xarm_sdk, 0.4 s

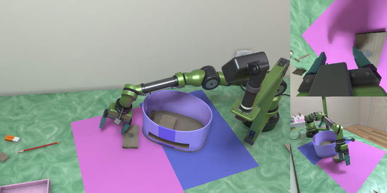R 469 506 48, 29 23 -93, -74 -56 -37, 88. Camera -122 1076 971, 44 -60 -67, -79 -61 2
arm.set_servo_cartesian([468.9, 506.4, 48.1, -158.5, 0.3, -52.5])
arm.set_gripper_position(793)

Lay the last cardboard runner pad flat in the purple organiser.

arm.set_servo_cartesian([423.2, 504.6, 66.6, -168.2, 4.2, -52.2])
